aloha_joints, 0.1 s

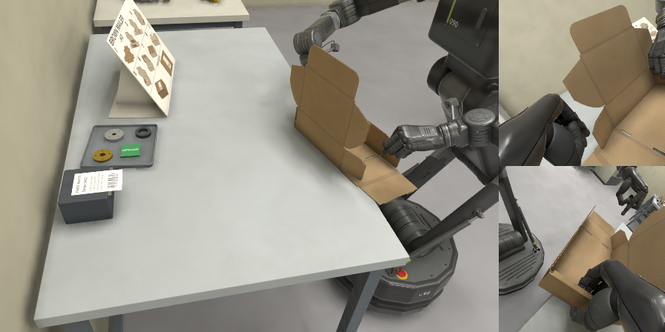R joints 50 37 -63 92 86 -73 -61, 408 -118 846, 2 -9 -100, -24 97 -10, 25, tips 15 27 125, 21 66 126, 4 67 125, -12 67 122, -27 70 109. L joints 10 73 -58 137 -31 -44 100, 346 199 907, 43 -27 -86, -87 13 -47, 0, tips 21 -44 81, 18 -47 124, 6 -44 74, -10 -40 66, -22 -38 59. Torso joints 350. Base. Camera 925 904 1551, -21 -73 -65, -97 24 4
[0.171, 1.277, -1.017, 2.390, -0.538, -0.762, 1.751, 0.00, 0.021, -0.044, 0.081, 0.018, -0.047, 0.124, 0.006, -0.044, 0.074, -0.010, -0.040, 0.066, -0.022, -0.038, 0.059, 0.865, 0.651, -1.106, 1.606, 1.495, -1.282, -1.060, 0.26, 0.015, 0.027, 0.125, 0.021, 0.066, 0.126, 0.004, 0.067, 0.125, -0.012, 0.067, 0.122, -0.027, 0.070, 0.109, 0.350, 0.000, 0.000, 0.000]

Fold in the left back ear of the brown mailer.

[0.171, 1.277, -1.017, 2.390, -0.538, -0.762, 1.752, 0.00, 0.020, -0.044, 0.081, 0.018, -0.048, 0.125, 0.006, -0.044, 0.075, -0.010, -0.040, 0.066, -0.022, -0.038, 0.059, 0.865, 0.652, -1.105, 1.607, 1.495, -1.282, -1.059, 0.14, 0.015, 0.032, 0.125, 0.021, 0.059, 0.126, 0.004, 0.062, 0.125, -0.012, 0.062, 0.122, -0.027, 0.065, 0.109, 0.350, 0.000, 0.000, 0.000]
